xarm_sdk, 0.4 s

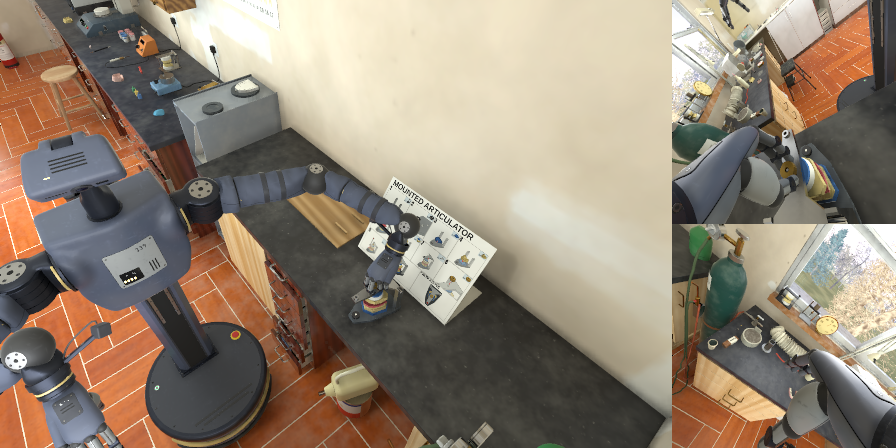R 472 -189 1169, 0 0 -100, 100 0 0, 96, tips 15 -12 123, 21 106 124, 4 106 125, -13 107 122, -28 104 102. L 471 529 980, 0 -1 -100, -14 99 -1, 15, tips 19 -31 124, 25 -62 126, 5 -60 125, -10 -43 56, -22 -42 51. Base. Camera 925 10 1973, -54 43 -73, 64 77 -1
right.set_servo_cartesian([472.4, -188.6, 1169.3, -180.0, 0.0, 90.0])
right.set_gripper_position(850)
right.move_thumb(14.9, -12.1, 123.1)
right.move_index(21.1, 105.7, 124.2)
right.move_middle(3.9, 106.3, 125.3)
right.move_ring(-12.5, 106.7, 121.6)
right.move_little(-28.1, 104.4, 102.2)
left.set_servo_cartesian([471.1, 528.7, 980.5, -179.6, 0.1, -171.7])
left.set_gripper_position(133)
left.move_thumb(19.0, -30.8, 123.8)
left.move_index(24.7, -62.0, 125.6)
left.move_middle(5.2, -59.7, 124.8)
left.move_ring(-10.2, -43.1, 56.1)
left.move_little(-22.0, -41.9, 50.8)
base.move(0.0, 0.0, 0.0)

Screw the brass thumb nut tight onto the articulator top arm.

right.set_servo_cartesian([472.8, -188.8, 1169.3, -180.0, 0.0, 90.0])
right.move_thumb(14.9, -12.0, 123.1)
left.set_servo_cartesian([470.0, 527.4, 978.3, -179.7, 0.1, -187.3])
left.set_gripper_position(5)
left.move_thumb(11.9, -61.8, 109.8)
left.move_index(20.8, -42.6, 117.8)
left.move_middle(6.0, -51.0, 120.5)
left.move_ring(-10.4, -43.4, 56.1)
left.move_little(-21.3, -41.1, 51.4)
